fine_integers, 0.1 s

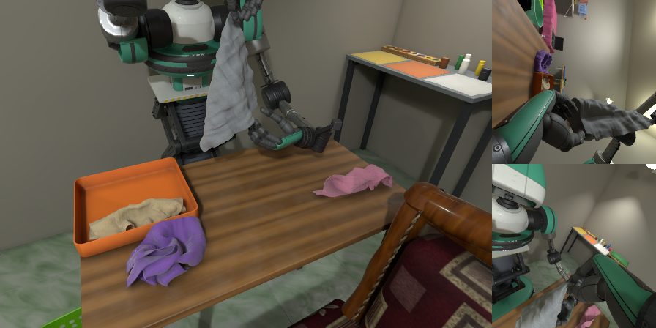R 499 -27 449, -27 8 -96, -45 87 20, 0, tips 13 40 125, 22 51 126, 3 51 126, -12 47 122, -27 49 109. L 510 35 194, -51 -59 63, -55 78 30, 36, tips 15 -21 124, 21 -72 125, 4 -72 125, -13 -72 122, -28 -75 109. Base. Camera 1140 -333 541, -73 38 -56, 46 89 1
49913,-2703,44945,7192,-28009,-2126,0,1262,3981,12528,2172,5116,12592,305,5086,12623,-1234,4680,12198,-2718,4893,10925,51028,3472,19360,5331,-7290,4374,3587,1516,-2140,12429,2122,-7214,12517,367,-7239,12500,-1270,-7214,12188,-2774,-7472,10933,0,0,0

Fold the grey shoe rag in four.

49905,-2700,44953,7194,-28009,-2125,0,1593,5678,11986,2043,4180,12216,386,4562,12363,-1234,4712,12197,-2707,4971,10922,50498,3382,19401,5248,-6487,3928,3557,1528,-2120,12430,2120,-7146,12515,369,-7247,12497,-1269,-7232,12186,-2768,-7492,10933,4,-3,-1
